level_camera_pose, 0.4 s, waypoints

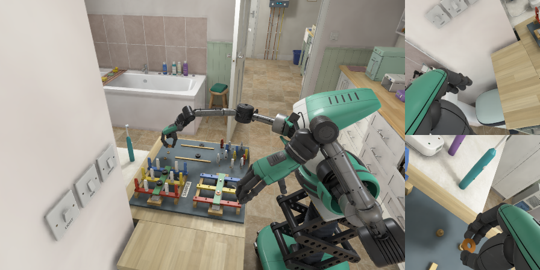R -171 754 1093, 0 100 1, -98 0 19, 16, tips 16 32 124, 23 63 125, 6 62 125, -10 40 59, -21 39 53. L 157 467 465, 0 100 0, 100 0 9, 96, tips 15 12 123, 21 -106 124, 4 -106 125, -13 -107 122, -28 -104 102. Base. Camera 831, 0 53 85, 100 -1 0
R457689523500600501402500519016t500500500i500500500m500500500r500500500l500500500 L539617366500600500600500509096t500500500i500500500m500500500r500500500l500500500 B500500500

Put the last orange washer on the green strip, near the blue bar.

R473684507500600501402500519001t501517495i499493498m500493497r500501498l500501499
